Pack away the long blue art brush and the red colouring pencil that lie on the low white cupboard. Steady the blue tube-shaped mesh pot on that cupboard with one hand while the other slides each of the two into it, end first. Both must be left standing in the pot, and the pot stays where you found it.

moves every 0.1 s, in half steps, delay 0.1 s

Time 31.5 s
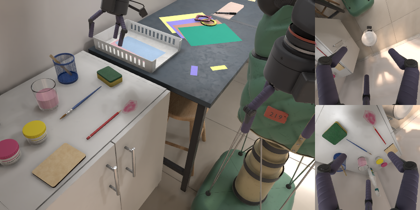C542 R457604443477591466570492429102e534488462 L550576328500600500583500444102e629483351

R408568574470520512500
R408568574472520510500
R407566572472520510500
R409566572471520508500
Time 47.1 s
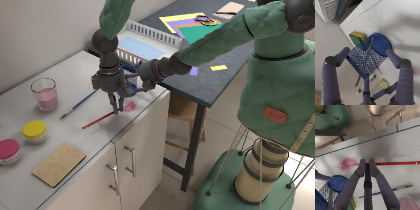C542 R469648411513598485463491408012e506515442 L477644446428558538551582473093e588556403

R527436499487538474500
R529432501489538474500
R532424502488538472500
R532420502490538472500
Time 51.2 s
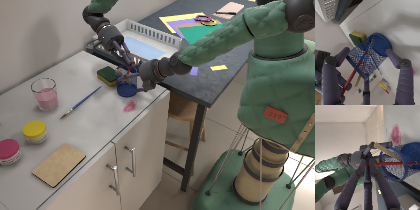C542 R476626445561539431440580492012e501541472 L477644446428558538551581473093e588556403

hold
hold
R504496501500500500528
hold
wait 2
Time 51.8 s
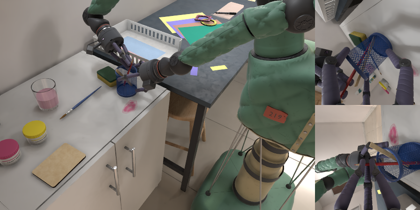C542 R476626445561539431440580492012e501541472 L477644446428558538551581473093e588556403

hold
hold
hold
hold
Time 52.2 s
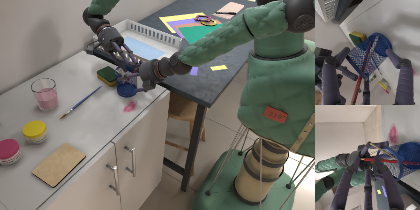C542 R476626445561539431440580492041e501541472 L477644446428558538551581473093e588556403

hold
hold
R488482516
R472470528501500502500
R449478520500496515500
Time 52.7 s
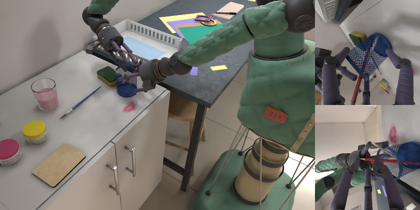C542 R474624447561539431440580492040e501542473 L477644446428558538551581473093e588556403

R436498494498490530500
R430516469496484540500
R430522461497482544500
R438522463497480544500
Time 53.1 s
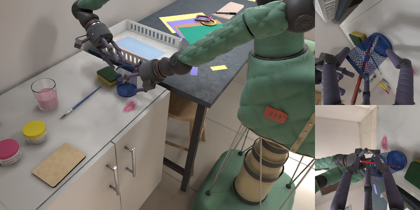C542 R462626444557550435427566486040e499545469 L477644446428558538551581473093e588556403

R446520469497478542500
R455516472497478542500
R463514477499476542500
R470510481499476542500
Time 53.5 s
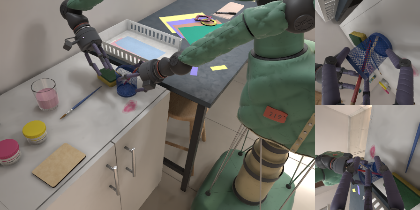C542 R453630439551564442414544473040e497547464 L477644446428558538551581473093e588556403

R476508486501474541500
R480508489500472539500
R482506488500470539500
R485506490501470537500
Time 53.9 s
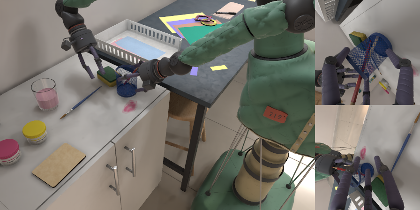C542 R449632437545573449412525460040e497542461 L477644446428558538551582473093e588556403

R487506491501470537500
R488504493503468536500
R490504494503466534500
R490506492505466534500
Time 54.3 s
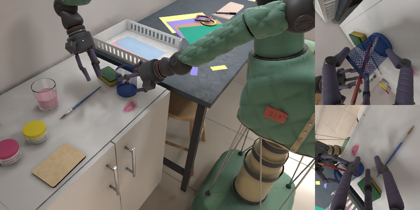C542 R446633435537583458418508444040e498535458 L477644446428558538551582473093e588556403

R492508492504464532500
R490508492506464531500
R489508490506464531500
R489510489508464531500
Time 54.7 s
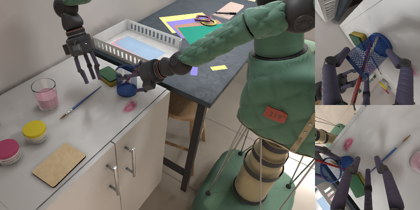C542 R444635434528590467431495427041e500530455 L477644446428558538551582473093e588556403

R488512487508462529500
R485516483509462527500
R481518482511460526500
R477524475511460526500
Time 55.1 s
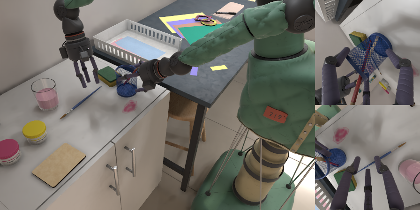C542 R441639431520595478451490414041e500528451 L477644446428558538551582473093e588556403

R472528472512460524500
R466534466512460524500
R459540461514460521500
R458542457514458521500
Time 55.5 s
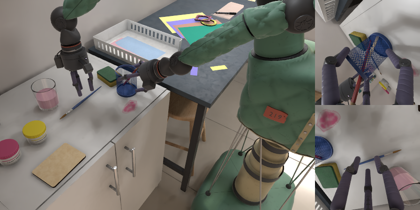C542 R435645425510599489475492404041e498531445 L477644446428558538551582473093e588556403

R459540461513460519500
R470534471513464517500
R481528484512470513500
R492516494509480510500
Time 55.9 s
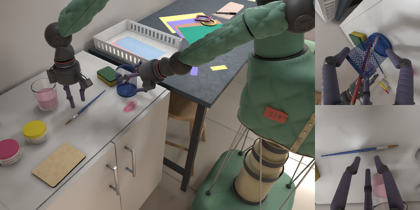C542 R429652420502600498497498400040e497538439 L477644446428558538551581473093e588556403

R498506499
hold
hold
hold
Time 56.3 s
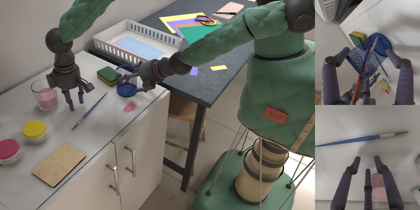C542 R429653420500600500502500400040e496539438 L477644446428558538551581473093e588556403

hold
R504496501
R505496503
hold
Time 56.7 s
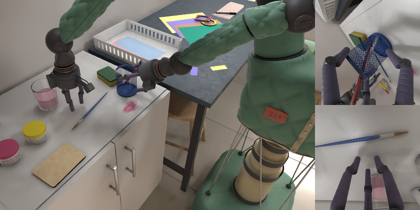C542 R429653420500600500501500400040e497538438 L477644446428558538551581473093e588556403

hold
hold
R509476496500496500500
R521458486500490500500
R544462463500486500500
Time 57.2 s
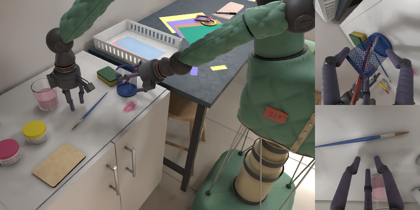C542 R430651419500600500503500400041e497536438 L477644446428558538551581473093e588556403

R564484446500484500500
R566514443500486500500
R550528456500490500500
R529526476
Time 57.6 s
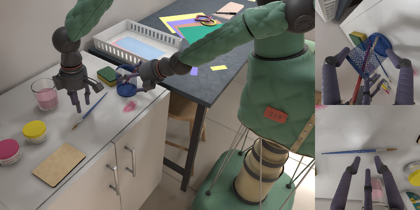C542 R439650411500600500511500401040e500530435 L477644446428558538551582473093e588556403

hold
hold
hold
R510502497
R515510494
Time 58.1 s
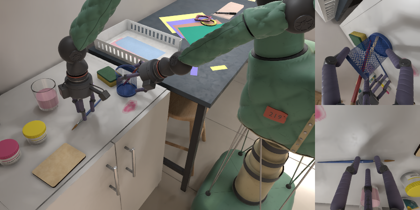C542 R441653409500600500513500401040e499531434 L477644446428558538551582473093e588556403

R515518494
R509518496
R504512499500502500500
hold
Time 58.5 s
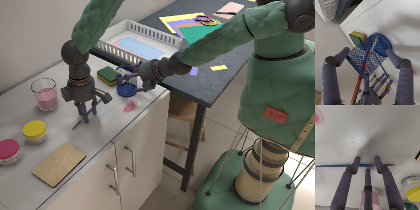C542 R443657408500600500513500401040e499533433 L477644446428558538551582473093e588556403

hold
R504496501
hold
R504496501500500500460
R502496499
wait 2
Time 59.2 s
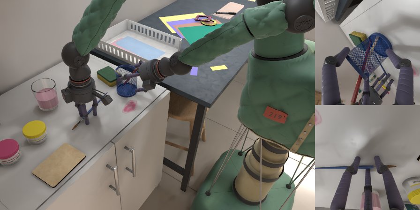C542 R443657408500600500512500401041e499533433 L477644446428558538551582473093e588556403

hold
hold
hold
hold
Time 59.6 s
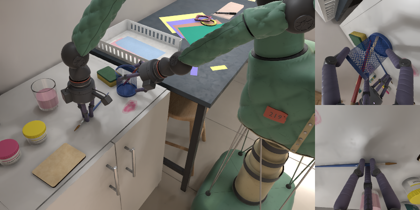C542 R443657408500600500512500401014e499533433 L477644446428558538551582473093e588556403

hold
hold
R502468501493500504500
R503440503485498506500
R506404509473498509500
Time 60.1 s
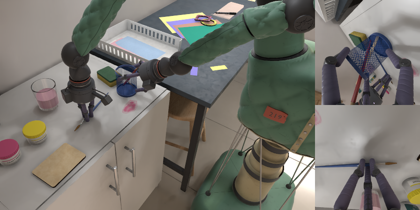C542 R443654408498600497512497401014e500529435 L477644446428558538551582473093e588556403

R512386513464498512500
R514376521456498514500
R513372526455498516500
R512370528453498517500
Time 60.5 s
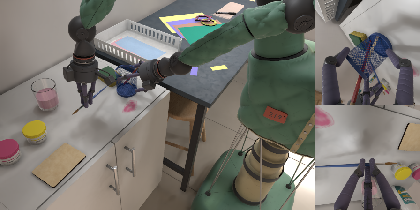C542 R444637410492597478514479403014e508512446 L477644446428558538551582473093e588556403

R512372528453498517500
R516378531453496517500
R522388536453496517500
R532402541453496517500
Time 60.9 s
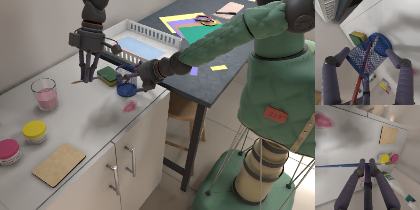C542 R446616415484586453518455412014e519499456 L477644446428558538551582473093e588556403

R541416547453498517500
R551430553453498519500
R558438555453498519500
R559448557453498519500
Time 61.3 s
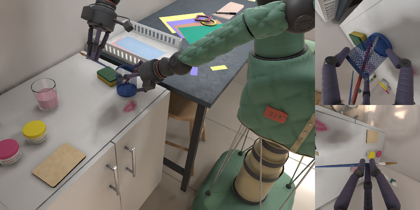C542 R453603424476568431525436428014e527494464 L477644446428558538551582473093e588556403

R558454553453498519500
R553462550453498519500
R547470543453498519500
R536486534459498517500
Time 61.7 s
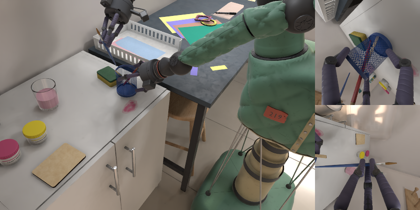C542 R463595433470544415533422447014e529497471 L477644446428558538551582473093e588556403

R525500522466498513500
R513508511
R507504504491500504500
hold
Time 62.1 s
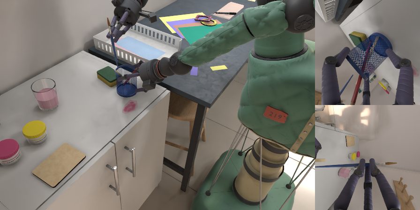C542 R466595436469526409540416462014e526503476 L477644446428558538551582473093e588556403

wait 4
R504498499
hold
hold
R505518503
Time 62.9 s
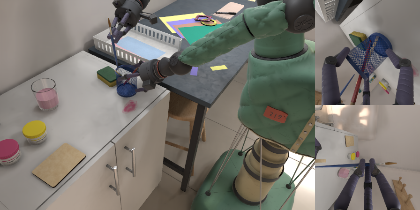C542 R466596436468526409540417462014e526503476 L477644446428558538551582473093e588556403

R506540509
R508564516
R510576520
R510578520500500500500
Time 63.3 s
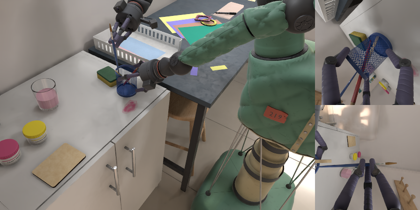C542 R467603438468526409540416463014e522510479 L477644446428558538551581473093e588556403

R511574518
R508564516
R508554514
R507542513
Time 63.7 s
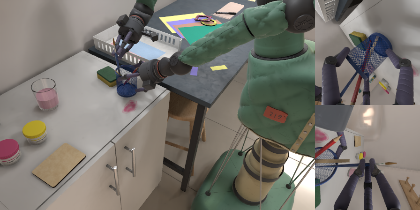C542 R468616441468525409540416463014e518521482 L477644446428558538551581473093e588556403

R507532511
R506518507
hold
hold
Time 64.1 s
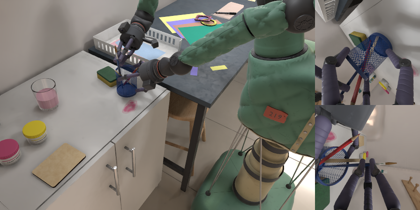C542 R469622443468526409540416463014e517525484 L477644446428558538551581473093e588556403

hold
R502496499500500500526
hold
hold
hold
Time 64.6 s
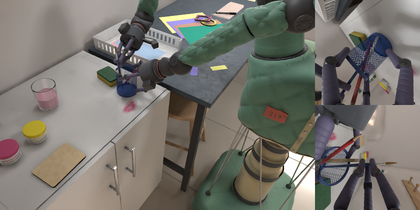C542 R469622443468526409540416462026e517525484 L477644446428558538551581473093e588556403

hold
hold
hold
hold
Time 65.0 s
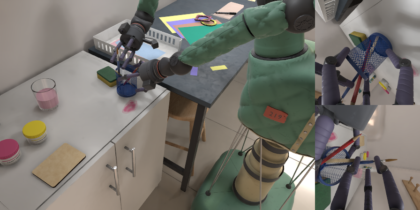C542 R469622443468526409540416462040e517525484 L477644446428558538551581473093e588556403

R510486520 L502498501501500502510
R517476541
R524468566510500508500
R529472577523500515500 L504494499
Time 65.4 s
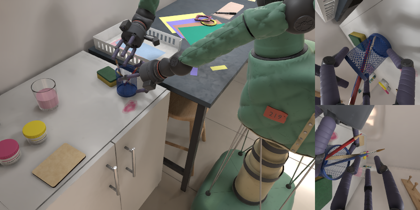C542 R471620448468527409540417461040e520522486 L477645446428558538551582473102e588557403

R532488589534500518500 L518488489
R537510592538502519500 L537482474
R538532581540502518500e523482523 L556474454
R537544561541502520500 L569468438
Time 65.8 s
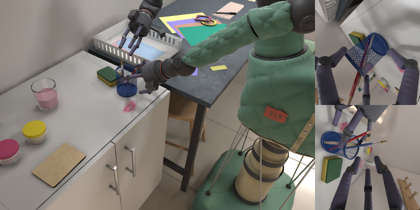C542 R476620463463541417549432445040e526515489 L481643443428557538550582473102e592554400

R534554528540500518500 L572464421
R529556501540500518500 L570460411
R528556480537500515500 L559458404
R523550471532500512500 L551460404
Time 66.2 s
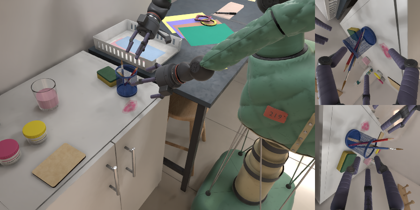C542 R481630466458555428555452432040e528514489 L493637428427557538550582473102e602544391

R517534477 L538466416
R509516487 L527472431
L516480459
R502498501502500499500
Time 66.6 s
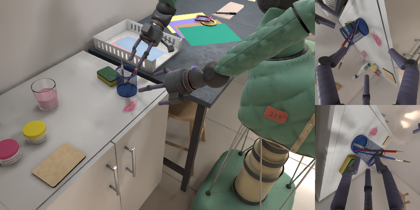C542 R483635463456560433556460428040e528514487 L498632416428557539550582473102e605538382

R502496501 L505494495
hold
hold
hold
R502496499500500500540
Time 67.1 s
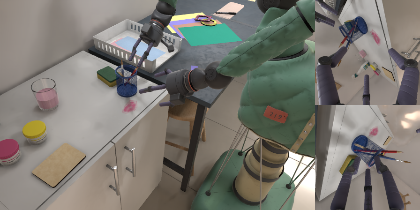C542 R483635463457560433556460428040e528514487 L498632415428557539551582473102e606537382

R502496499500500500540
R502496499500500500540
R502496501501500502540
R502496501501500502540
R502496501500500500528
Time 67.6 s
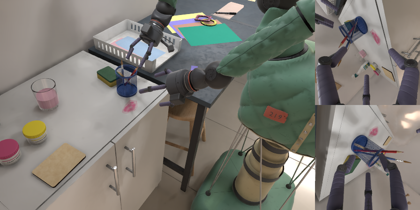C542 R483635463456560433556460427080e528514487 L498632415428557539551582473102e606537382

hold
hold
hold
hold
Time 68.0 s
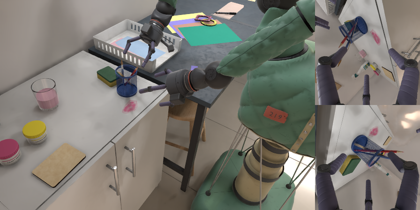C542 R483635463457560433556460427102e528514487 L498632415428557539551582473102e606537382

R501500498
R497514490
R491530482
R484542469
R480544462
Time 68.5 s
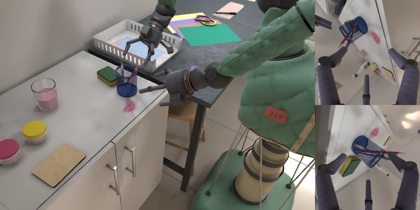C542 R481638461457560433556460428102e525518487 L498632415428557539551582473102e606537382

R477534459
R477522459
R478508464
R484504471
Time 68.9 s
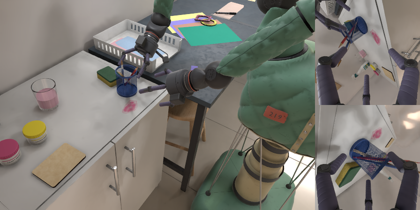C542 R476645453457560433556460428102e521523484 L498632415428557538551582473102e606537382

R491500482
R498498492
hold
hold
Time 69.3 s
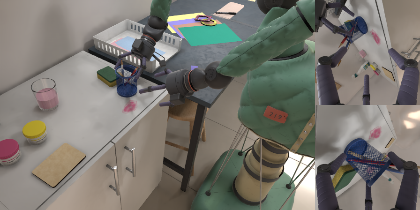C542 R475645451457560433556460427102e520523483 L498632415428557539551582473102e606537382

hold
hold
R502496499499500502486
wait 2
R502496501500500500500
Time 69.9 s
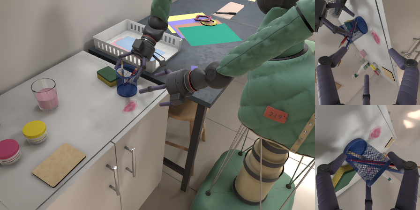C542 R475645451456560433556460428096e520523483 L498632415428557539551582473102e606537382

hold
hold
hold
R502496499500500500493
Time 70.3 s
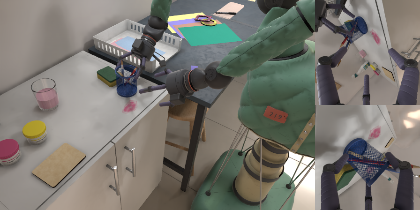C542 R475645451456560433556460428093e520523483 L498632415428557539551582473102e606537382

R502496499500500500504
hold
hold
hold
hold
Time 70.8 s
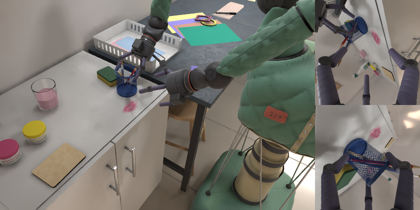C542 R475645451456560433556460427093e520523483 L498632415428557539551582473102e606537382

hold
hold
R498474499
R487448497
R461424494
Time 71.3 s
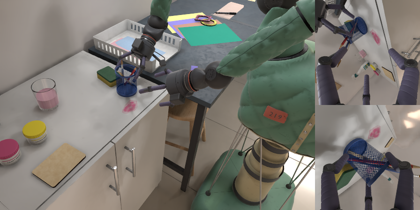C542 R474642451456560433556460427093e521520482 L498632415428557539551582473102e606537382

R436416492
R407432502
R386454514
R377484526
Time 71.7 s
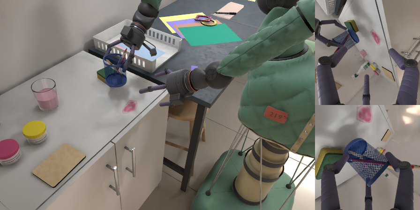C542 R460631450457560433556460428093e521514478 L498632415428557539551582473102e606537382

R374502533
R378516541
R381522544
R388528544
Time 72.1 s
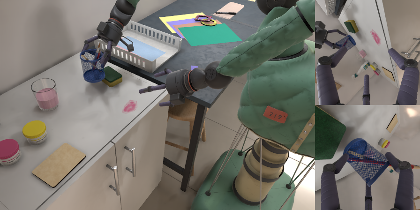C542 R438633457457560433556459428093e513525479 L498632415428557538551582473102e606537382

R395530542
R407532539
R419530536
R432528532
